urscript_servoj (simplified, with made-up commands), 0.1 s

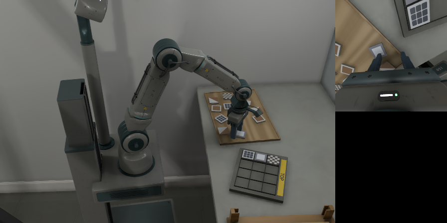R joints -8 18 -6 111 2 51 43, 509 26 55, 0 0 -100, -66 -75 0, 54. Torso joints 390. Base. Camera 82 -1134 1096, 9 79 -61, 99 -13 -3
servoj([-0.1421, 0.3191, -0.0990, 1.9339, 0.0359, 0.8913, 0.7460])
rq_move(129)
set_torso([0.390])
set_base([0.000, 0.000, 0.0000])

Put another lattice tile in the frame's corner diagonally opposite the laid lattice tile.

servoj([-0.2630, 0.3198, -0.0917, 1.9394, 0.0448, 0.8875, 0.9989])
set_base([0.000, 0.000, -0.0004])
